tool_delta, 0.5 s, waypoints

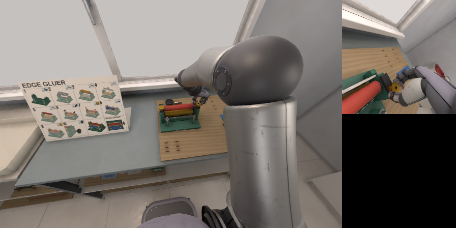R 143 410 432, 0 100 0, 92 0 39, 19, tips 13 22 105, 20 54 105, 5 55 105, -9 36 47. Base. Head -8 49. Camera 1330, 0 75 66, 100 0 0

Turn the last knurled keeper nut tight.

R499500500501499384514t500492500i500509500m500508500r500499503 B500500500
